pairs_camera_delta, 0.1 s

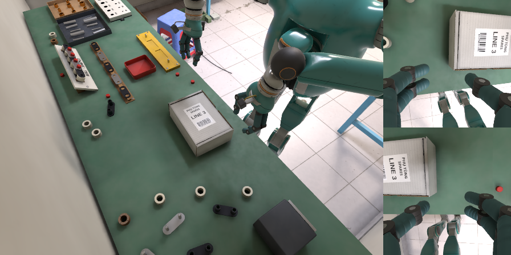R -4 -269 875, -7 75 65, -51 -59 63, 49, tips 0 -34 145, 12 33 146, -12 33 146. L 159 -25 698, -24 50 83, -45 -82 36, 50, tips 0 34 145, 12 -33 147, -12 -33 146. Base. Camera 751, -1 -57 -82

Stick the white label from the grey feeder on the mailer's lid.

R: position x=+0 y=+1 z=+1 rotation rx=+0.1 ry=+0.1 rz=-0.1 grip=+1 thumb thumb_x=+0 thumb_y=+0 thumb_z=+0 index index_x=+0 index_y=+0 index_z=+0 middle middle_x=+0 middle_y=+1 middle_z=+0 | L: position x=+0 y=+0 z=+2 rotation rx=+0.2 ry=+0.1 rz=+0.0 grip=-1 thumb thumb_x=+0 thumb_y=+0 thumb_z=+0 index index_x=+0 index_y=-1 index_z=+0 middle middle_x=+0 middle_y=+0 middle_z=+0
